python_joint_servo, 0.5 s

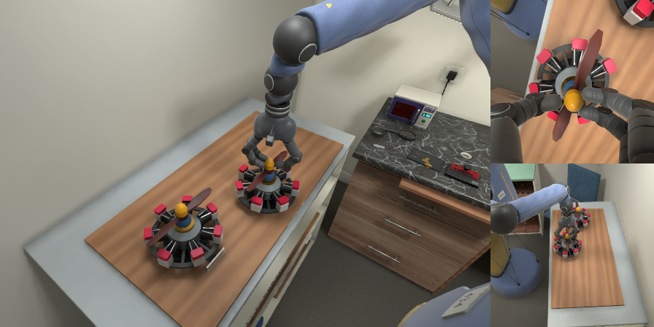R joints 124 39 -119 125 -70 17 141, 627 -192 144, 0 0 -100, 86 50 0, 27, tips 0 -27 158, 15 23 160, -15 22 161. Torso joints 637. Base. Camera 249 268 672, 54 -51 -66, -66 -75 4
arm.servo_j([2.159, 0.687, -2.086, 2.173, -1.225, 0.300, 2.466])
arm.gripper.move(0.027)
arm.move_thumb(0.000, -0.027, 0.158)
arm.move_index(0.015, 0.023, 0.160)
arm.move_middle(-0.015, 0.022, 0.161)
torso.move(0.637)
base.move(0.000, 0.000, 0.000)

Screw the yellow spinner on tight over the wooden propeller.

arm.servo_j([2.194, 0.671, -2.133, 2.173, -1.186, 0.310, 1.521])
arm.gripper.move(0.032)
arm.move_thumb(0.000, -0.028, 0.158)
arm.move_index(0.015, 0.026, 0.160)
arm.move_middle(-0.015, 0.026, 0.161)
torso.move(0.636)
